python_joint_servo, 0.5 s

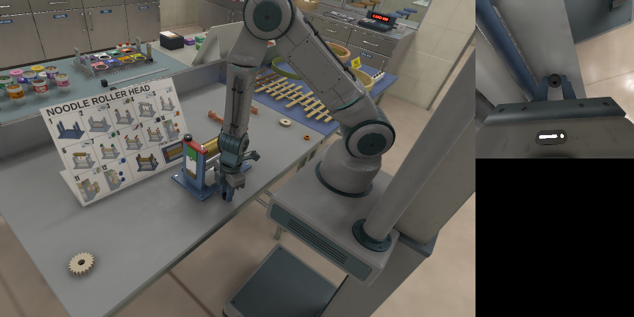R joints -35 45 -4 135 -73 -3 31, 344 171 13, 0 0 -100, -96 27 0, 25. Torso joints 595. Base. Camera -50 713 717, 44 -64 -63, -76 -64 12
arm.servo_j([-0.607, 0.788, -0.067, 2.365, -1.268, -0.047, 0.535])
arm.gripper.move(0.025)
torso.move(0.595)
base.move(0.000, 0.000, 0.000)

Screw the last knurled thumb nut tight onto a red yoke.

arm.servo_j([-0.315, 0.725, 0.248, 2.386, -1.326, 0.172, 0.430])
arm.gripper.move(0.000)
